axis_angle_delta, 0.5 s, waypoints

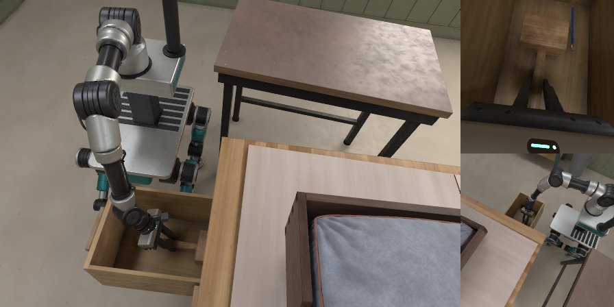R 537 253 25, -1 45 -89, 100 2 0, 30. Camera 899 429 1171, -57 -1 -82, -13 99 7

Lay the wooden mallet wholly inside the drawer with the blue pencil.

rotation: -0.91 0.42 -0.09 0.2; gripper: 4.8
